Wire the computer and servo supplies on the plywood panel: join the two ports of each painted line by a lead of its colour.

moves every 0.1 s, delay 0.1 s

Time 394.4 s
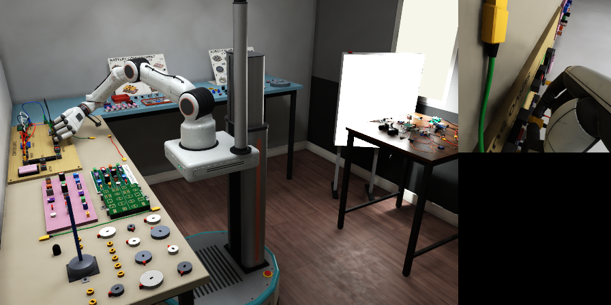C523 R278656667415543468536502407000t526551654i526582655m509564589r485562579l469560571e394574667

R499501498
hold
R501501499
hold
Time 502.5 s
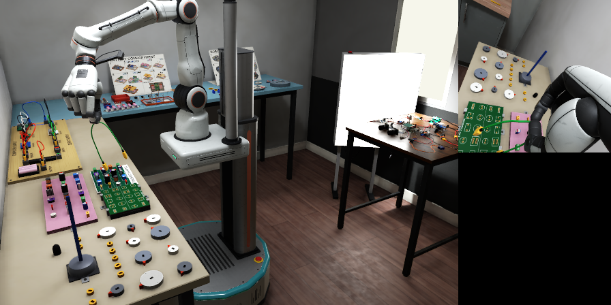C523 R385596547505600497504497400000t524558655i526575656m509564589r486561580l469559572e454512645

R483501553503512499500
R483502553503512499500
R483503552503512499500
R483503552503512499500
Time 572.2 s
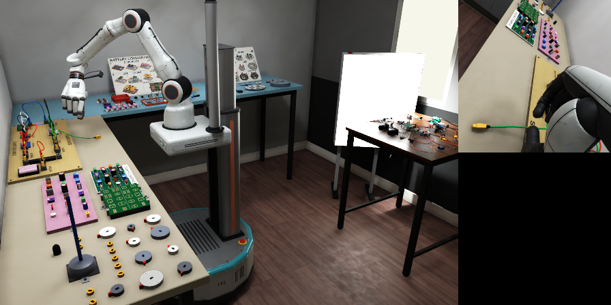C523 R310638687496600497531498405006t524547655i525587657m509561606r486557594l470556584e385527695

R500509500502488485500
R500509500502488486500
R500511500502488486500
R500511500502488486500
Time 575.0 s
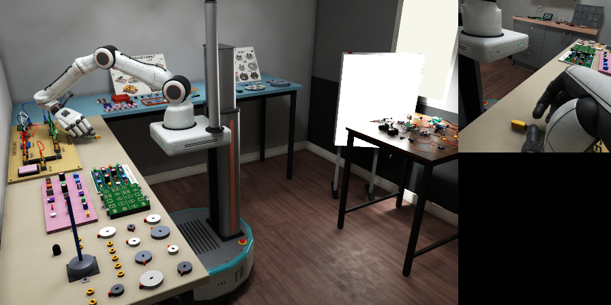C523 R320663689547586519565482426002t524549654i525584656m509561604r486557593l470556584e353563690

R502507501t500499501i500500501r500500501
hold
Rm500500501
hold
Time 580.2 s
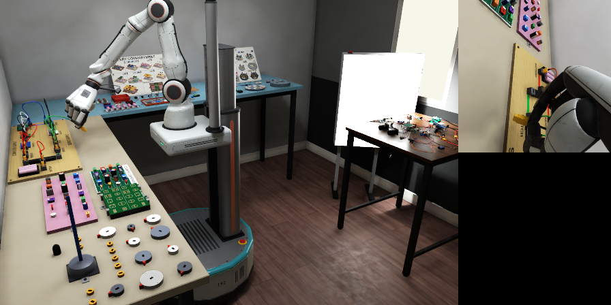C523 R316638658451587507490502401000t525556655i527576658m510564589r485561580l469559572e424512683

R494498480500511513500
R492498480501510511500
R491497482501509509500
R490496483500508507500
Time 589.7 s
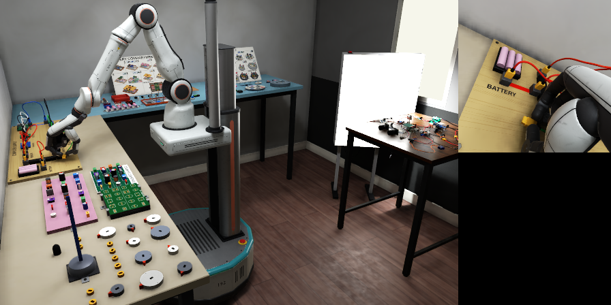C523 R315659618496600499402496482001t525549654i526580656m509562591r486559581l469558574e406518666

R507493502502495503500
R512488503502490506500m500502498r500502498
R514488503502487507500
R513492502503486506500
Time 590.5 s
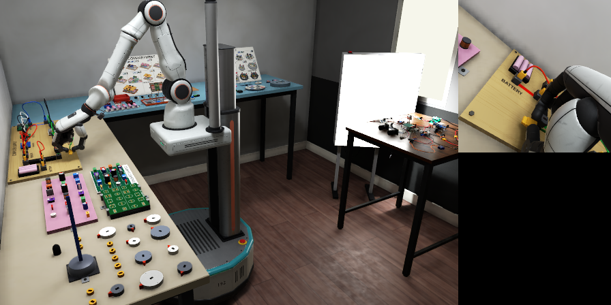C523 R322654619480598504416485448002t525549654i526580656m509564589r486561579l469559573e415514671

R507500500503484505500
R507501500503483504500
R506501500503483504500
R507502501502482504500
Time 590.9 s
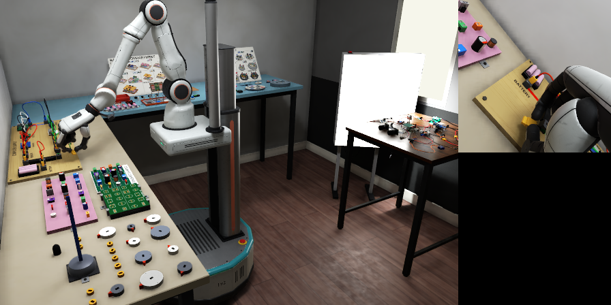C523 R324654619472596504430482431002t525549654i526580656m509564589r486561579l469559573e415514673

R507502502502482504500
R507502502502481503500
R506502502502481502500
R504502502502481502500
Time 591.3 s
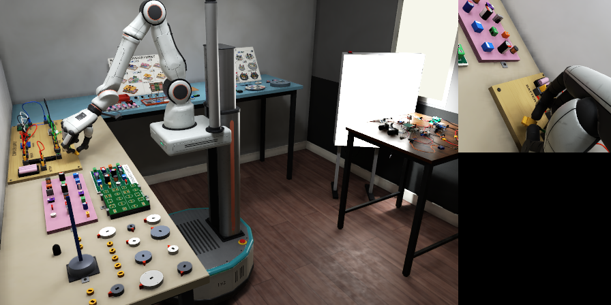C523 R327655620466594498456482412002t525549654i526580656m509564589r486561579l469559573e414514674

R503502501502481501500
R503502501502482500500
R504502502503481500500
R504502502503481500500
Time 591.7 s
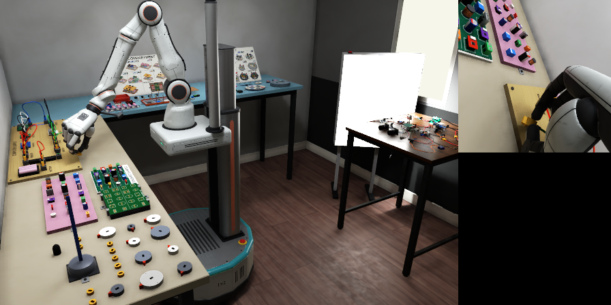C523 R328656620465593493480485403002t525549654i526580656m509564589r486561579l469559573e409515675

R504503502502481500500
R504503502502481500500
R504504502503482499500
R503505502503482499500
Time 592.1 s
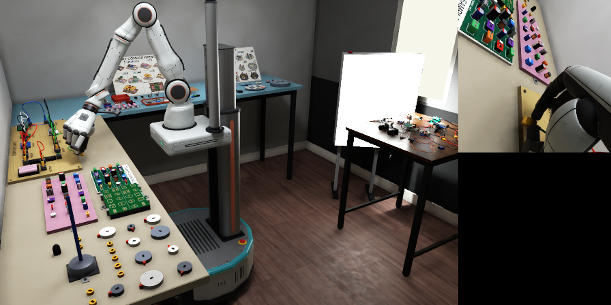C523 R330658620468594486511490401002t525549654i526580656m509564589r486561579l469559573e403517676

R503507502503481499500
R502508501504481499500
R502510500504483499500
R501513500503486499500
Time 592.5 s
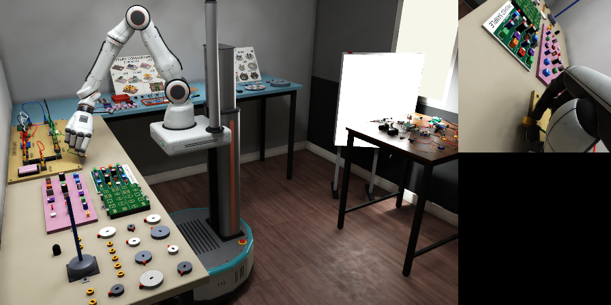C523 R332661621472595484536494407002t525549654i526580656m509564589r486561579l469559573e395521674

R499513500503490497500t500504498i500496498
R497509500505494492500t500501500i500499500
R497505500507497488500t500499500i500501500
R496505500507499486500
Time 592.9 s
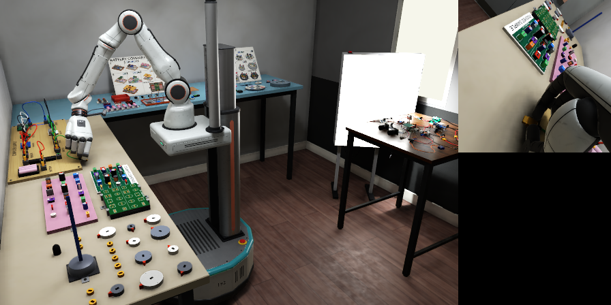C523 R332666621485598488548497412003t525549654i526582656m509564589r486561579l469559573e387526671

R497504500507499486500
R498501499508499486500
R499500499508499487500
R499500500508499487500
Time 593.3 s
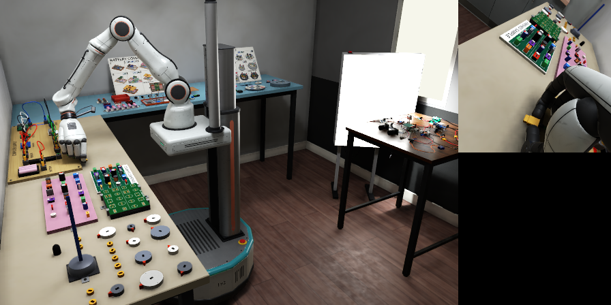C523 R332667621503600499549497413004t525548654i526582657m509564589r486561579l469559573e379532667

R499500500506499489500
R500500500503499494500
hold
hold
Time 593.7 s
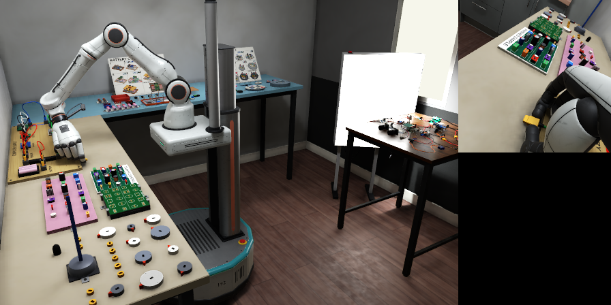C523 R332667621516598507550498413004t526548654i526582657m509564589r486561579l469559573e374536665

Ri501498499
Rt498504499i500497499m500498517r500496514l501496512
Rt500511496i501491496m500498513r500497511l501497509
Rt501517493i502486493m500499506r500499505l501499504
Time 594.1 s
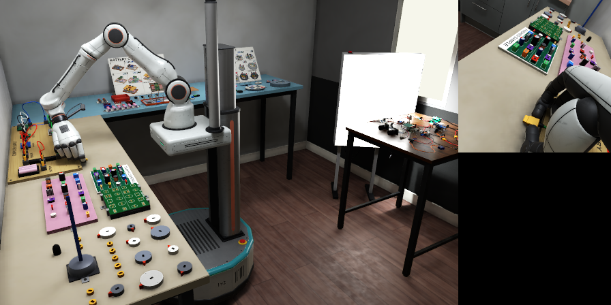C523 R332667621516598507550498413001t526549654i526581656m509561601r486557590l470556581e374536665

Rt501519492i503484491m500500495r500500496l501501496
Rr500500496
R500497500500500500500m500500496r500501496l501501497
R500494499501499500500m500500496r500501496l500501497
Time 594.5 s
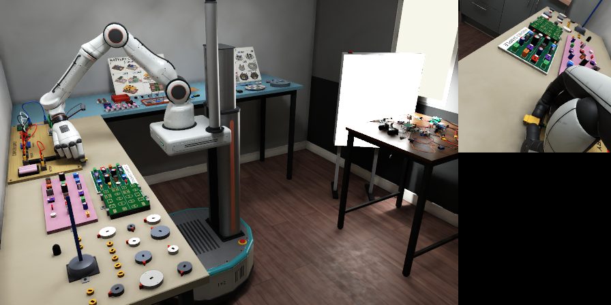C523 R332667622516599507549498413000t525551654i526581656m509562596r486558585l470557577e375536665

R501491499i503484491m500500496r500501496l500501497
R501490500m500501496r499501496l500501497
R501493501
Rm500502498r499502498l500501498
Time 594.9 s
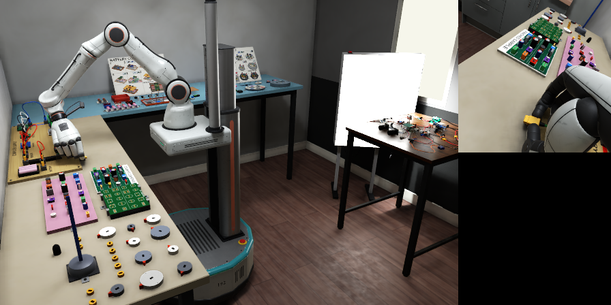C523 R332663621516598508550499414000t524551654i526581656m509562591r486559581l469558573e376535665

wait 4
R501499500
hold
hold
hold
R500488501498500502500
R498477501496500504500
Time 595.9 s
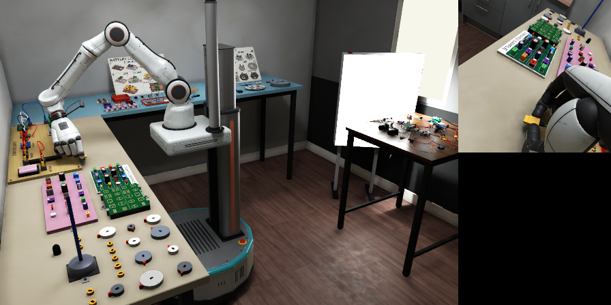C523 R332663621516598507550499414000t524551654i526581656m509564590r485560580l469559572e377534666

R497470503494500509500
R497472504492500513500
R495476504490500515500
R493482504490500515500
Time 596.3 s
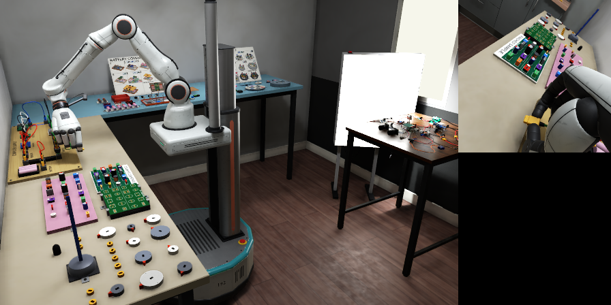C523 R329651621500600497551497414000t524551654i526581656m509564590r485560580l469559572e389524671

R490487504490501515500
R489489504490501516500
R488490505490500516500
R488492504491500516500
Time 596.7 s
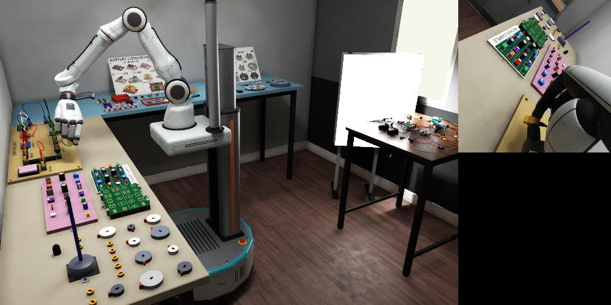C523 R323645622474594480551495414000t524551654i526581656m509564590r485560580l469559572e397520676

R487493504491500516500
R486494504491500516500
R485495503491501517500t503517492m500500499r500501499
R485496502491501517500
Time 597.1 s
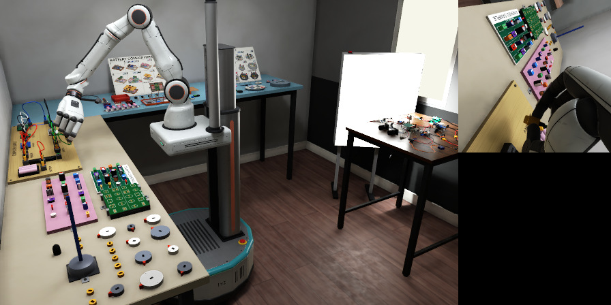C523 R316642623455584469552495414000t524551654i526581656m509564590r485560580l469559572e400518679

R485497501491501517500
R485499501491501517500
R485503499491501517500
R484509499492501516500
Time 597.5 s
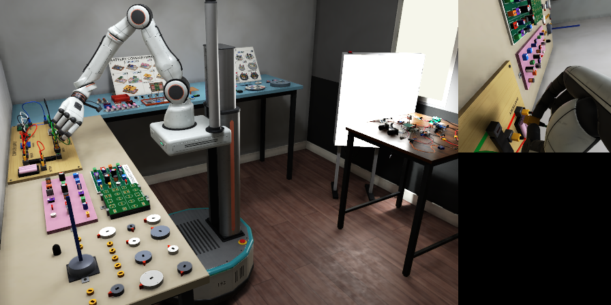C523 R308640622436565459551496414000t525551654i526581656m509564589r486561579l469559572e397520680

R488519500493501515500
R495526500495501513500
R499525500497500509500
R501519501498500504500
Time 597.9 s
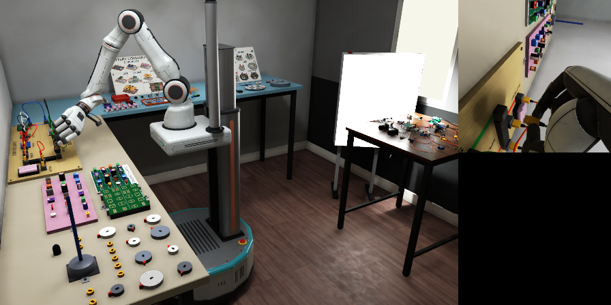C523 R303649622424546454551498414000t525551654i526581656m509564589r486561579l469559572e384527681

R502509501
hold
hold
hold
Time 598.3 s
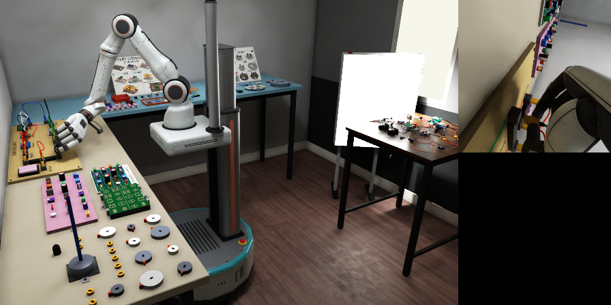C523 R303652622423545454551498414000t525551654i526581656m509564589r486561579l469559572e382528681

R501501500501496501500
R500503500501493501500
R500504501500495501500
R500503500
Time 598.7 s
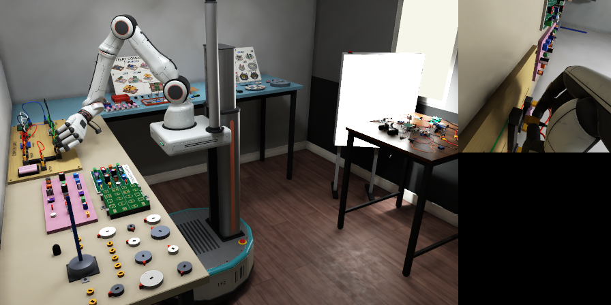C523 R303653622426544449556499417000t525551654i526581656m509564589r486561579l469559572e380530682

R501503500
R501504500
hold
hold
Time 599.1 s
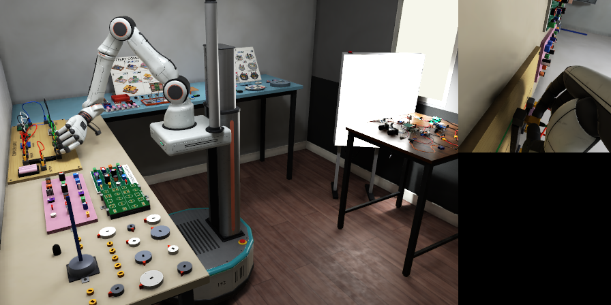C523 R303655621426544449556499417000t524551654i526581656m509564589r486561579l469559572e378531682

hold
hold
hold
R502501501
R502502501
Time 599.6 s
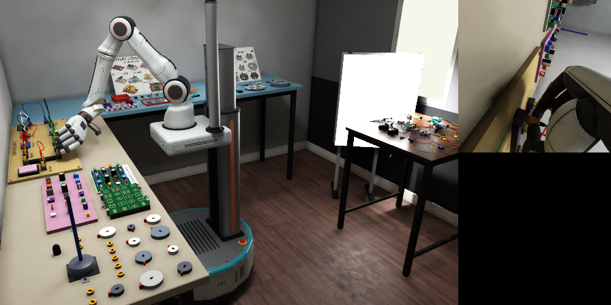C523 R303655621426544449556499417000t524551654i526581656m509564589r486561579l469559572e378531682

R500502500
R498502499
R500502500
R503502501
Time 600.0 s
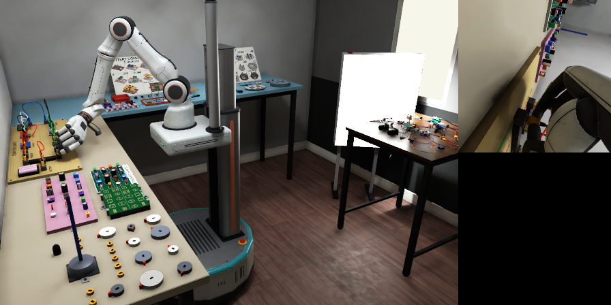C523 R303655621426544449556499417000t524551653i526581656m509564589r486561579l469559572e378531682

R501502501
R498502499
hold
R501501501
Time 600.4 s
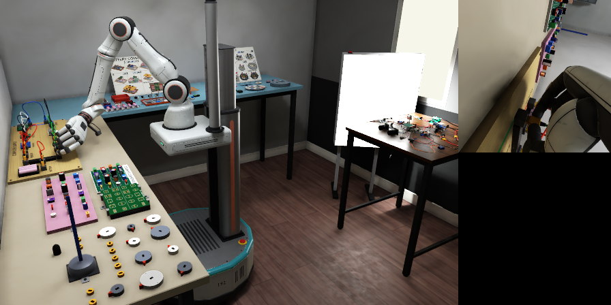C523 R303655621426544449556499417000t524551653i526581656m509564589r486561579l469559572e378531682

hold
hold
hold
R501502501
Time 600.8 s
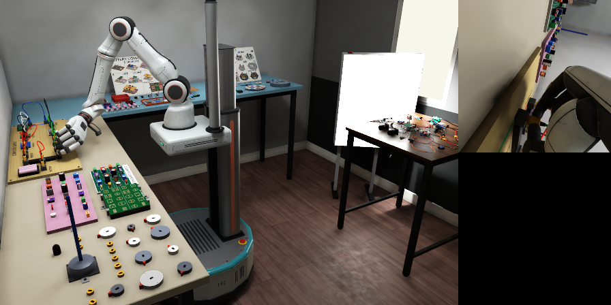C523 R303655622426544449556499417000t524551653i526581656m509564589r486561579l469559572e378531682

R502503501
R500503500
R498503499
R500503500
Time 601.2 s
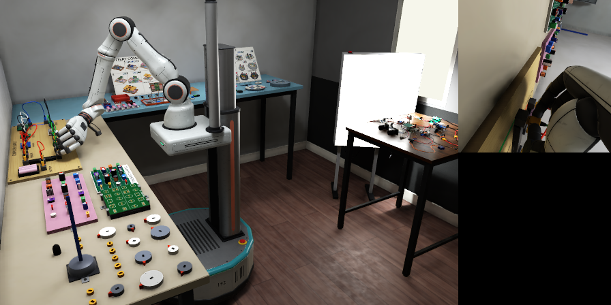C523 R303656621426544449556499417000t523551653i526581656m509564589r486561579l469559572e378532682

R502502502
R500502501
R498502499
R500502500
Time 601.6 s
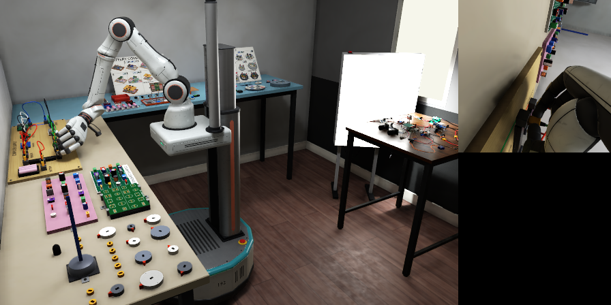C523 R303656621426544449556499417000t524551653i526582656m509564589r486561579l469559572e377532682

R502502502
R501502501
R498502499
R499502500
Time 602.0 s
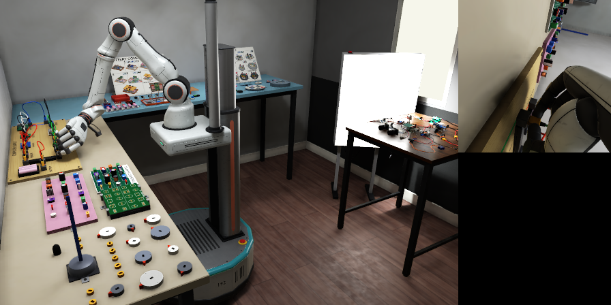C523 R303656622426544449556499417000t524551653i526582656m509564589r486561579l469559572e377532682

R500502501
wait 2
R500501500t503515494i503485492m500500501r500500501l500500501
Rt502508497i502492496m500499507r500498506l501498505
Rt501500500i500501499m499498512r500497512l501497510
R500501500t500497501i499504500m499501511r500499508l501498507
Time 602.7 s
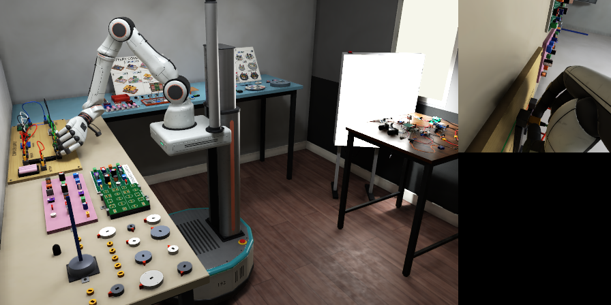C523 R303656622426544449556499417001t524550654i526584656m509562598r486558588l469556580e377532682

Rt501496501m500501506r500499503
Rm500500503r500500503l500500502
Rt501498501m500500503l501499503
R501499500r500500503l501500502
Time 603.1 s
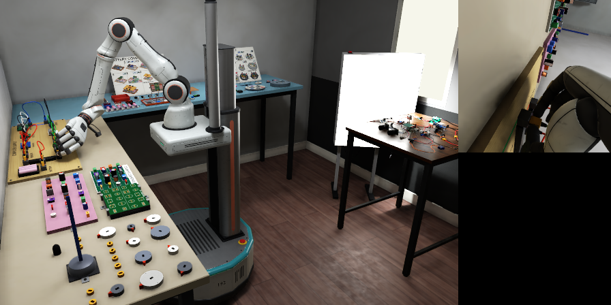C523 R303657622426544449556499417006t525547655i525586656m509562603r486558592l470555583e377532682

R502498501t500498501m500500503r500499502l501500502
R507496504
R512492508t500498500i500501500
R518485510501502499500t500499499
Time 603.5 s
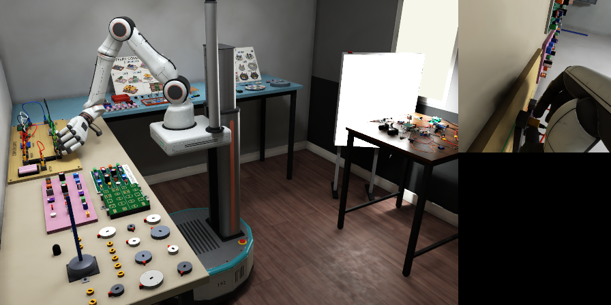C523 R305655623426544449556499417008t525545655i525587657m509562605r486557593l470556584e379530683

R522479511501505497500t500498499i500503500
R525473510502508495500t499493500i499507500
R525468510503510493500i499507500
R521464512503511492500
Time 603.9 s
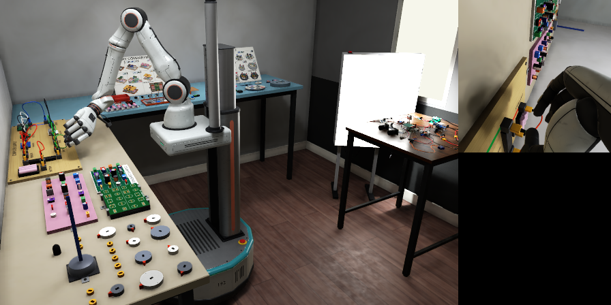C523 R315644629424551459547498412017t524540655i524593657m509562605r486557593l470556584e399519683

R517462515502512492500
R511462519502512492500
R506462521503512492500
R502465521503512492500
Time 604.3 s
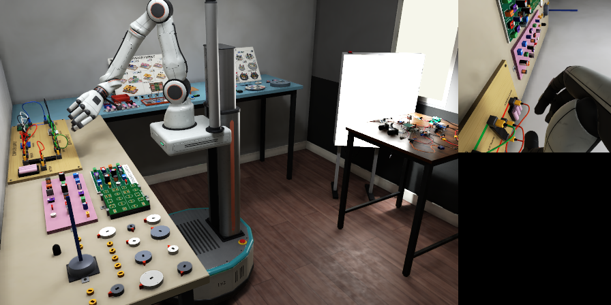C523 R321628637425561475530497404019t524538655i524595657m509562605r486557593l470556584e428512682

R500468519503513492500
R499474515503513491500
R499479511503513491500
R499486507502509495500
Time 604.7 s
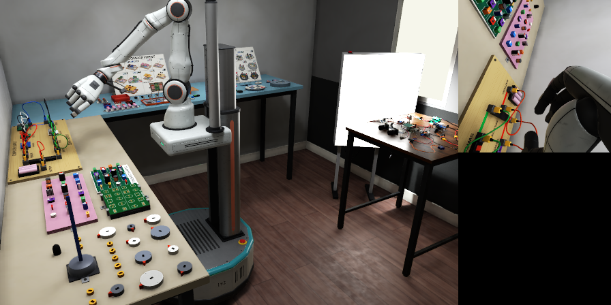C523 R321617645430571492510499401019t524538655i524595657m509562605r486557593l470556584e445513682

hold
hold
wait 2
R500500501
R498500505500501500500
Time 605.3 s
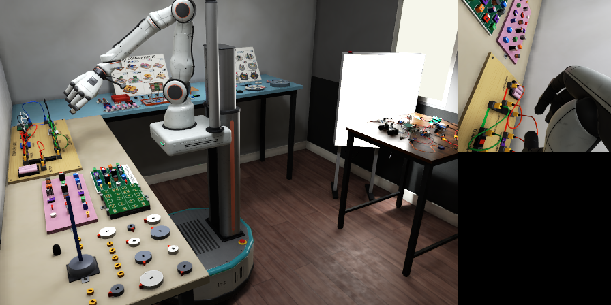C523 R321616646430572494507499400019t524538655i524595657m509562605r486557593l470556584e447513682

R493499516500503501500
R488498528500505502500
R484498538500507502500
R481498544501508502500
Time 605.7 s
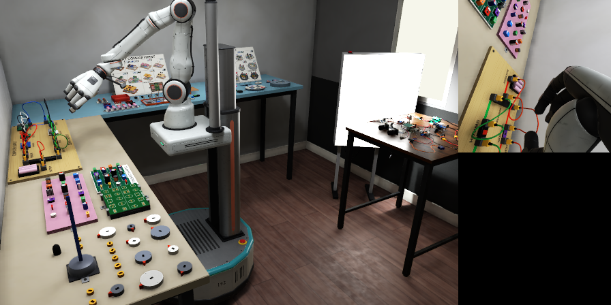C523 R317615655429570498502499400019t524538655i524595657m509562605r486557593l470556584e445512681

R480500545501509503500
R479501547501510503500
R478503547501510503500
R478505545501509503500
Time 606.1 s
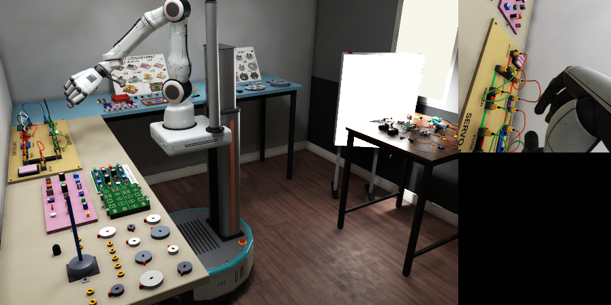C523 R307615675427568507489499401019t524538655i524595657m509562605r486557593l470556584e436512681

R478505543501506502500
R479505540501504502500
R482504534501502501500
R488503524
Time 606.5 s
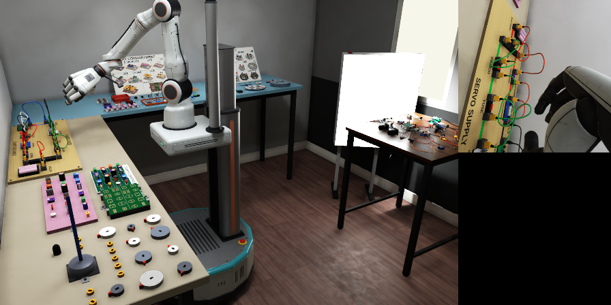C523 R297618695426566513482499402019t524538655i524595657m509562605r486557593l470556584e424512686

R495501511
R499500502
hold
hold
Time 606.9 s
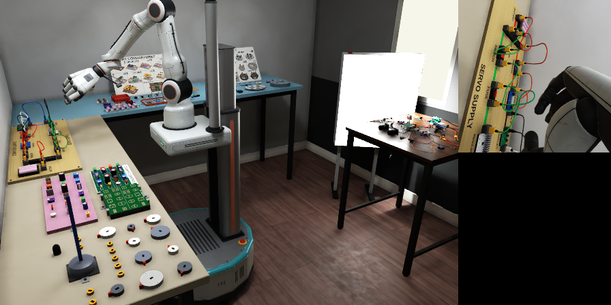C523 R295618698426566513482499402019t524538655i524595657m509562605r486557593l470556584e422513688

hold
R493499491501495499500t501506500i500498500
R485499482501489498500t501509500i501495500
R480500476501486497500
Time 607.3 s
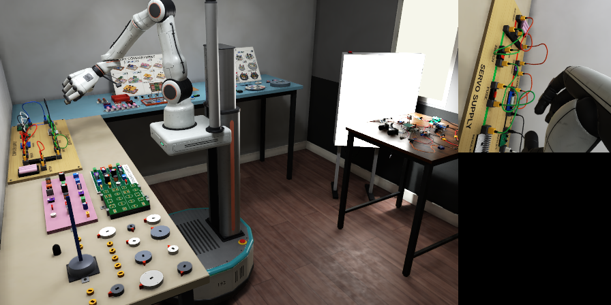C523 R293618695426566510487500401016t524541655i524594657m509562605r486557593l470556584e418513689

R477500474501484497500t500502500i500495500
R477500473500483497500i500495500
R476501472500483497500t500500499
R476503472500483497500t500502500
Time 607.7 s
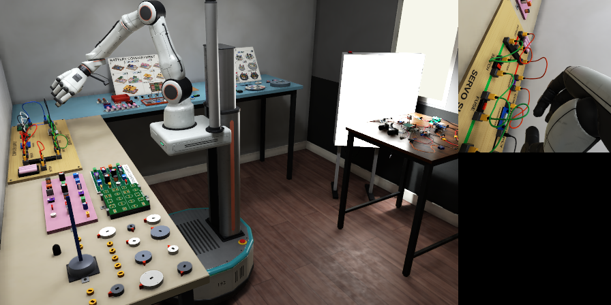C523 R283618683429570493511502401008t524545655i525588657m509562605r486557593l470556584e404517692

R477505473500484497500t500501499i500498499
R476509474500483497500t500503498i501495498m500500497r500501497l500500497
R476512476500483498500t500500499i500499500m500499500r500500501l500499500
R476516477500484498500t500502499i500497499m500500499r500500499l500500499
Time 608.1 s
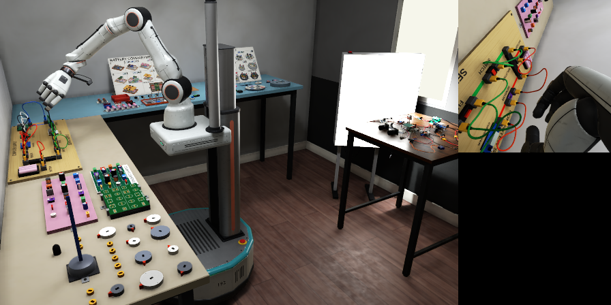C523 R272623668438574475539502408004t525548653i526584656m509562604r486557592l470556583e386526693

R478520478500484498500t500500501i500502501m500500502r500500502l500500502
R480525481500487498500
R482529484500490499500
R486530487500495500500
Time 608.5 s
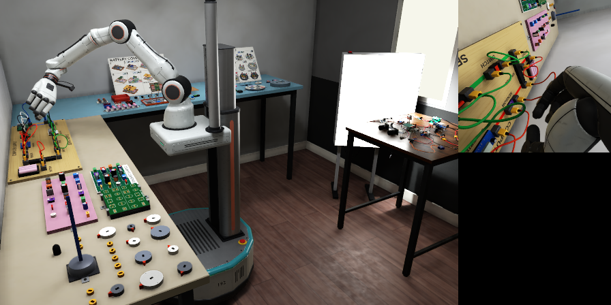C523 R263634659447577464557501418005t525548654i526586657m509562605r486557594l469555585e369541693

R489528490
R493523493
R495517495
R498509498
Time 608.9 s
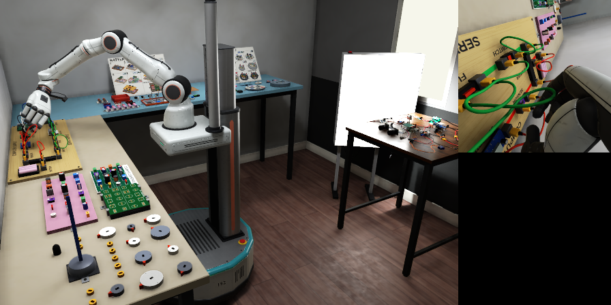C523 R259645655447577463558501419005t525548654i526586657m509562605r486557594l469555585e363548692

hold
R502498500500500500500
R501498500
hold
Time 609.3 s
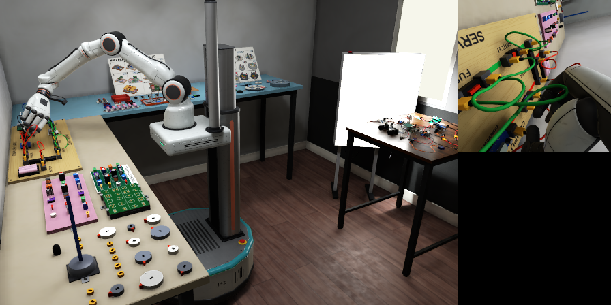C523 R259646655447577463558501419005t525548654i526586657m509562605r486557594l469555585e363548692

R500500499
R497503497
R492507495
R487510492
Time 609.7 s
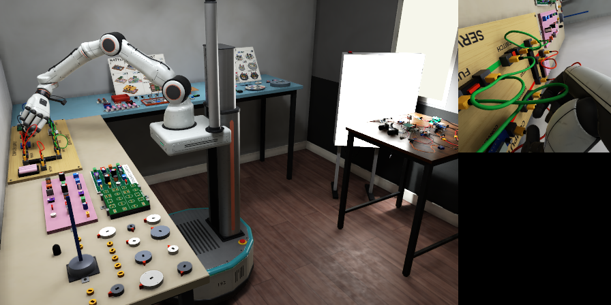C523 R257648654448577463558501419005t525548654i526586657m509562605r486557594l469555585e361551692

R486510491500500501500
R488507492
R491504493
hold
